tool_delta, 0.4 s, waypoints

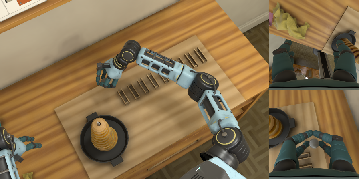R -161 1281 578, -58 79 -20, -34 0 94, 0, tips 19 -9 126, 19 4 124, -19 20 130, -19 -20 131. L -400 1115 223, 0 100 0, 62 0 78, 112, tips 19 66 131, 19 -66 131, -19 -66 131, -19 66 131. Base. Camera 1408, -2 92 39, 100 2 0

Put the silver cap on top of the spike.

R578431440501500500517t500490504i500513506m500497499r500504499 L500500500500500500500 B500500500
